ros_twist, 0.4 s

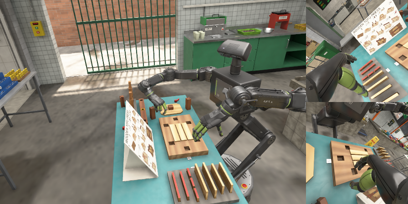R 480 -176 119, -5 5 -100, -58 81 7, 46, tips 15 16 125, 24 77 126, 6 77 126, -10 41 66, -21 39 59. L 481 381 314, 0 0 -100, -94 34 0, 96, tips 15 12 123, 21 -106 124, 4 -106 125, -13 -107 122, -28 -104 102. Base. Camera 938 972 903, -29 -82 -49, -93 36 -6

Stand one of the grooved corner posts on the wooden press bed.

right_twist: {linear: {x: 0.044, y: -0.212, z: 0.045}, angular: {x: -0.11, y: -0.07, z: -0.98}}
right_gripper: {position: 0.046}
right_thumb: {thumb_x: 0.000, thumb_y: 0.000, thumb_z: 0.000}
right_index: {index_x: 0.000, index_y: 0.000, index_z: 0.000}
right_middle: {middle_x: 0.000, middle_y: 0.000, middle_z: 0.000}
right_ring: {ring_x: 0.000, ring_y: 0.000, ring_z: 0.000}
right_little: {little_x: 0.000, little_y: 0.000, little_z: 0.000}
left_twist: {linear: {x: 0.000, y: -0.001, z: 0.000}, angular: {x: 0.00, y: 0.00, z: 0.00}}
left_gripper: {position: 0.096}
left_thumb: {thumb_x: 0.000, thumb_y: 0.000, thumb_z: 0.000}
left_index: {index_x: 0.000, index_y: 0.000, index_z: 0.000}
left_middle: {middle_x: 0.000, middle_y: 0.000, middle_z: 0.000}
left_ring: {ring_x: 0.000, ring_y: 0.000, ring_z: 0.000}
left_little: {little_x: 0.000, little_y: 0.000, little_z: 0.000}
cmd_vel: {linear: {x: 0.000, y: 0.000}, angular: {z: 0.000}}
